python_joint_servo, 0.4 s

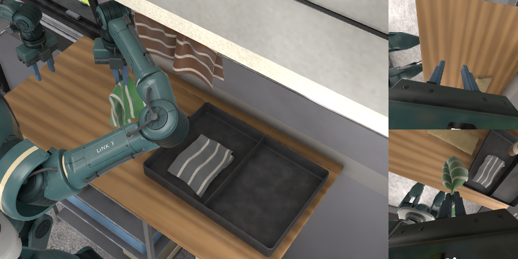R joints 122 40 -93 103 118 -101 29, 400 -153 315, 0 0 -100, 59 -81 -1, 8. L joints 122 43 -119 119 107 -74 -28, 387 168 159, 0 0 -100, 100 -10 0, 40. Torso joints 380. Base. Camera -254 -878 1290, 50 38 -78, 60 -80 0
right.servo_j([2.127, 0.697, -1.627, 1.803, 2.065, -1.760, 0.515])
right.gripper.move(0.008)
left.servo_j([2.126, 0.754, -2.078, 2.074, 1.873, -1.297, -0.491])
left.gripper.move(0.040)
torso.move(0.380)
base.move(0.000, 0.000, 0.000)

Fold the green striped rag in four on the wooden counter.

right.servo_j([2.133, 0.577, -1.648, 1.749, 2.077, -1.706, 0.808])
right.gripper.move(0.005)
